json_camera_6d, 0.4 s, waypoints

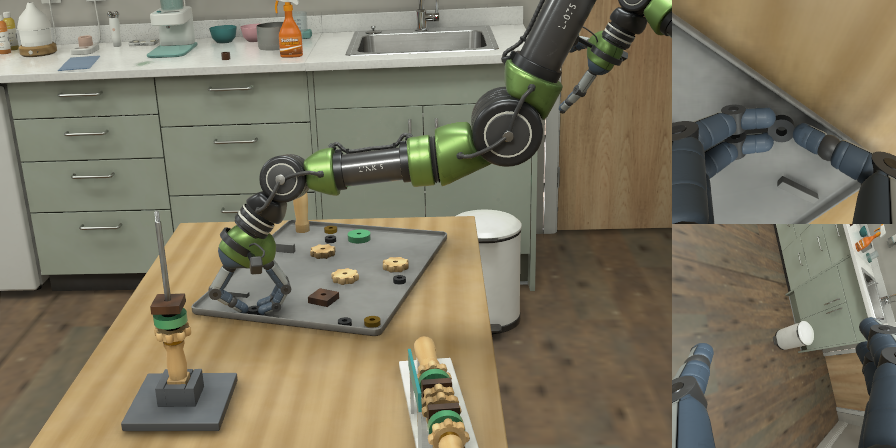R 482 -309 1978, -42 28 86, 15 -92 37, 126, tips 0 -75 146, 12 74 147, -12 74 147. L -134 145 1544, 5 93 35, -98 11 -15, 14, tips 0 16 129, 12 -15 131, -12 -15 130. Base. Camera 675, -6 -93 -35
{"right": {"position": [0.482, -0.309, 1.978], "rotation": [-0.895, -0.280, -0.347, 0.146, -0.919, 0.366], "gripper": 0.126, "thumb": [0.000, -0.075, 0.146], "index": [0.012, 0.074, 0.147], "middle": [-0.012, 0.074, 0.147]}, "left": {"position": [-0.134, 0.145, 1.544], "rotation": [0.179, 0.339, -0.924, -0.982, 0.112, -0.149], "gripper": 0.014, "thumb": [0.000, 0.016, 0.129], "index": [0.012, -0.015, 0.131], "middle": [-0.012, -0.015, 0.130]}, "base": [0.000, 0.000, 0.000]}

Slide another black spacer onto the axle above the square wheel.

{"right": {"position": [0.481, -0.309, 1.978], "rotation": [-0.895, -0.281, -0.347, 0.146, -0.919, 0.367], "gripper": 0.126, "thumb": [0.000, -0.075, 0.146], "index": [0.012, 0.074, 0.147], "middle": [-0.012, 0.074, 0.147]}, "left": {"position": [-0.156, 0.045, 1.446], "rotation": [0.516, 0.269, -0.813, -0.854, 0.230, -0.466], "gripper": 0.011, "thumb": [0.000, 0.015, 0.129], "index": [0.012, -0.013, 0.130], "middle": [-0.012, -0.015, 0.131]}, "base": [0.000, 0.000, 0.000]}
